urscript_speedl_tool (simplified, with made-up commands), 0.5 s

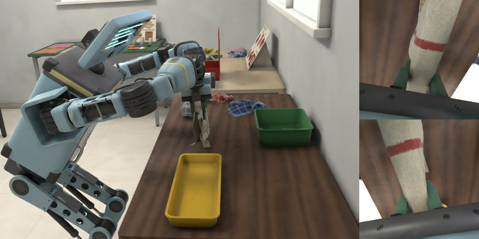R 45 512 1373, 7 100 0, 100 -7 -7, 26. L 55 511 1502, 7 100 -1, -100 7 7, 33. Base. Camera 645, -2 35 93, 100 6 0

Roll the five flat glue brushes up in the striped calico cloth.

right: speedl(in_tool([0.000, 0.000, 0.000, 0.00, 0.00, 0.00]), a=5)
right: rq_move(212)
left: speedl(in_tool([0.000, 0.000, 0.000, 0.00, 0.00, 0.00]), a=5)
left: rq_move(195)
set_base([0.000, 0.000, 0.000])
